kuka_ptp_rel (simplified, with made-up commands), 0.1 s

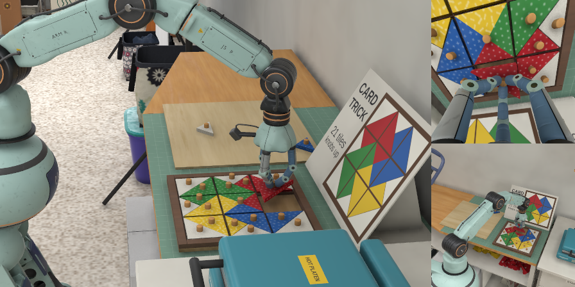R joints 20 53 63 2 60 -70, 601 -222 67, 0 0 -100, 66 75 0, 8, tips 0 -11 146, 10 6 146, -10 6 146. Torso joints 307. Base. Camera 249 -1655 842, 14 90 -42, 99 -14 2

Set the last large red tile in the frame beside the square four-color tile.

PTP_REL {A1 0.01, A2 0.23, A3 -0.11, A4 0.01, A5 -0.12, A6 -0.02}
GRIP(0.0)
